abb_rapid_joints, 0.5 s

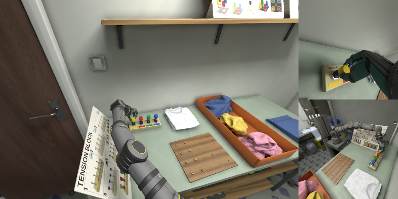R joints -36 70 -58 44 18 61 62, 676 72 893, 4 -5 -100, 64 -77 6, 21, tips 13 22 104, 21 55 105, 5 56 105. Torso joints 490. Base. Camera 26 136 1482, 80 -22 -56, -27 -96 0
MoveAbsJ [-36.2,70.0,-57.9,43.8,18.1,60.7,61.6], vmax, fine, tool0;
g_MoveTo 20.5;
Set_thumb [13.2,22.2,104.4];
Set_index [20.7,54.8,105.4];
Set_middle [5.1,55.9,104.8];
Set_torso [490.2];
Set_base [0.0,0.0,0.0];

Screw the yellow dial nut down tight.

MoveAbsJ [-33.7,73.1,-59.0,36.2,17.9,67.6,67.8], vmax, fine, tool0;
g_MoveTo 5.4;
Set_thumb [14.3,35.4,100.9];
Set_index [18.8,47.5,103.5];
Set_middle [5.2,51.0,103.3];
Set_base [0.0,0.1,0.0];
